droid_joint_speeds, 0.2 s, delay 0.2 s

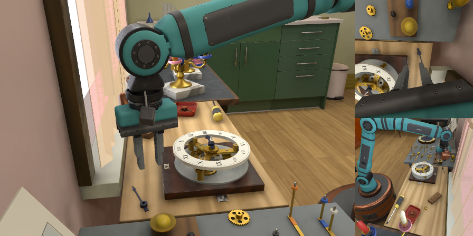R joints -31 20 84 0 76 85, 742 412 104, 0 0 -100, 81 59 0, 27. Camera 548 897 417, 24 -89 -39, -97 -25 -3

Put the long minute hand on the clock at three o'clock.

[-0.01, 0.05, 0.07, 0.00, -0.12, -0.09, 0.75]
